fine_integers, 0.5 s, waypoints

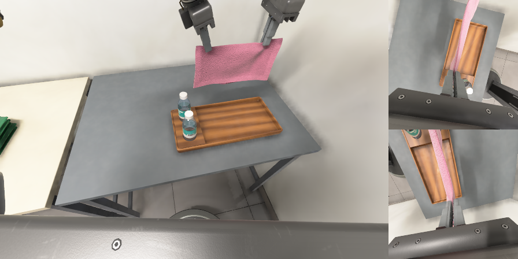R 639 -219 351, 9 0 -100, 97 23 9, 4. L 594 -29 352, 16 -30 -94, -96 -25 -8, 4. Base. Camera 123 1 571, 58 1 -81, 2 -100 0
63862,-21921,35087,19086,24034,901,414,59397,-2948,35182,23331,-18228,4757,411,0,0,0

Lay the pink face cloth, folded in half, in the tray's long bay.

65745,-26194,35156,18790,23749,751,0,61330,-7324,35090,23478,-18258,4899,0,-7,0,0
